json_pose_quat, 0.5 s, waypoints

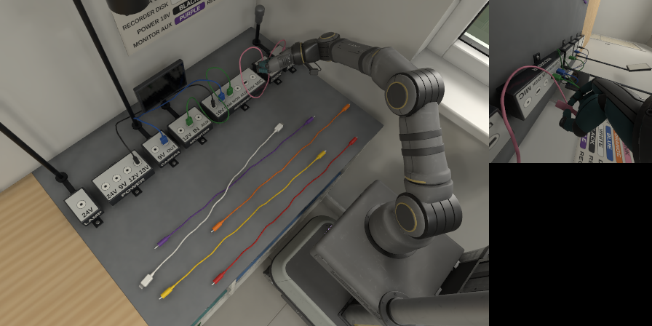R 667 -105 921, 83 1 -55, 3 100 6, 2, tips 15 28 91, 16 46 92, 5 38 52. Base. Camera 213 452 1655, 29 -34 -90, -69 -72 5
{"arm": {"position": [0.667, -0.105, 0.921], "rotation": [0.472, 0.028, 0.881, 0.020], "gripper": 0.002, "thumb": [0.015, 0.028, 0.091], "index": [0.016, 0.046, 0.092], "middle": [0.005, 0.038, 0.052]}, "base": [0.000, 0.000, 0.000]}

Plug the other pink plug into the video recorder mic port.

{"arm": {"position": [0.688, -0.112, 0.890], "rotation": [0.476, 0.025, 0.879, 0.017], "gripper": 0.000, "thumb": [0.017, 0.046, 0.080], "index": [0.019, 0.030, 0.080]}}
